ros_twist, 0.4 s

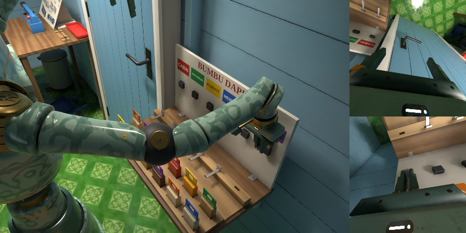R 630 -463 189, 21 -1 -98, 1 100 -1, 9. L 522 164 445, 18 14 -97, -16 98 11, 110. Base. Camera 98 -777 780, 44 63 -64, 82 -57 0

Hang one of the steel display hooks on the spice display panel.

right_twist: {linear: {x: 0.000, y: -0.001, z: -0.022}, angular: {x: 0.00, y: 0.00, z: 0.00}}
right_gripper: {position: 0.000}
left_twist: {linear: {x: 0.000, y: 0.000, z: 0.000}, angular: {x: 0.00, y: 0.00, z: 0.00}}
left_gripper: {position: 0.110}
cmd_vel: {linear: {x: 0.000, y: 0.000}, angular: {z: 0.000}}
